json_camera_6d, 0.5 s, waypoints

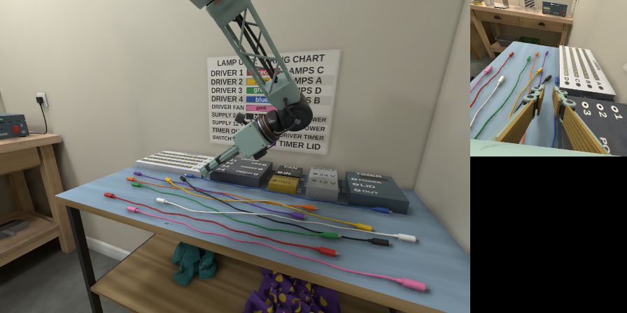R -90 41 742, -74 49 46, 38 -26 89, 23. Camera 1155, 0 -96 -29
{"arm": {"position": [-0.090, 0.041, 0.742], "rotation": [-0.555, -0.832, -0.010, 0.380, -0.264, 0.887], "gripper": 0.023}}

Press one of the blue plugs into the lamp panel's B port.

{"arm": {"position": [-0.154, 0.033, 0.774], "rotation": [-0.734, -0.669, 0.117, 0.383, -0.265, 0.885], "gripper": 0.023}}
